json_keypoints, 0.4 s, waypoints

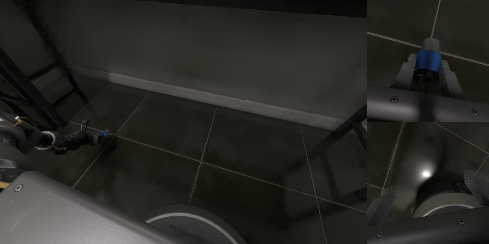R 390 -410 571, 0 0 -100, -77 -64 0, 110. L 485 678 81, 70 6 -71, 7 -100 -1, 35. Base. Head 20 48. Camera 124 27 828, 63 23 -74, 34 -94 0
{"right": {"points": [390.7, -409.1, 691.3, 440.2, -367.7, 571.0, 340.6, -451.3, 571.5]}, "left": {"points": [400.0, 671.5, 166.1, 486.6, 650.6, 81.1, 482.5, 705.8, 81.4]}, "base": [0.0, 0.0, 0.000], "head": [0.352, 0.839]}

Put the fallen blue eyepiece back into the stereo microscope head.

{"right": {"points": [390.6, -409.3, 691.2, 440.2, -367.8, 571.0, 340.6, -451.4, 571.4]}, "left": {"points": [385.9, 603.3, 216.7, 472.0, 586.8, 131.7, 468.8, 632.2, 131.8]}}
